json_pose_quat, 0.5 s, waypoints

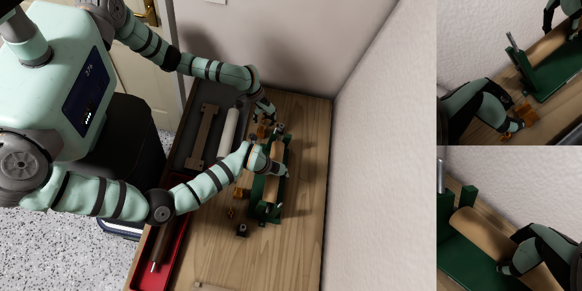R 589 31 873, 1 18 -98, 100 -5 0, 36, tips 11 16 104, 16 65 105, 3 64 105. L 534 228 857, -1 -21 -98, -100 6 0, 28, tips 12 -11 104, 12 -67 105, 5 -36 62. Base. Camera 454 -355 1795, -7 44 -90, 98 19 2
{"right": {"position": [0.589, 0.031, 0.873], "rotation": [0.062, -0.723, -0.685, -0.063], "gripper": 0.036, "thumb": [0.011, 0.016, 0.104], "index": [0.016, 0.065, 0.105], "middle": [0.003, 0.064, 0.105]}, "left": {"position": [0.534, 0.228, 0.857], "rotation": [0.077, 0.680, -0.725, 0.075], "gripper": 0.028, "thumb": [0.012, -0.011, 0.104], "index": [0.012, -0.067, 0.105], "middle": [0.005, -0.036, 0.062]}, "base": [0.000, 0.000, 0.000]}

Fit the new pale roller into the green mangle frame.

{"right": {"position": [0.588, 0.030, 0.839], "rotation": [0.061, -0.723, -0.685, -0.064], "gripper": 0.022, "thumb": [0.015, 0.056, 0.087], "index": [0.017, 0.036, 0.096], "middle": [0.004, 0.049, 0.101]}, "left": {"position": [0.533, 0.228, 0.857], "middle": [0.005, -0.037, 0.062]}}
